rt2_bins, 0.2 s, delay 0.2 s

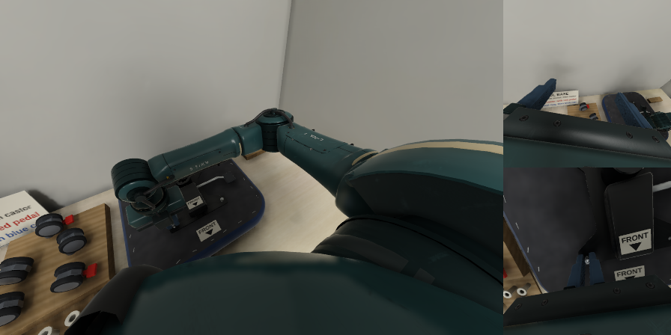R 390 22 82, 11 0 -99, -1 -100 0, 10. L 400 389 515, 88 -25 -41, -30 -95 -7, 110. Base. Head -34 46. Camera 96 -44 519, 58 -38 -72, -55 -83 0

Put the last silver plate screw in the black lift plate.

0 128 128 126 128 128 128 255 128 128 128 128 128 128 0 128 128 128 128 128
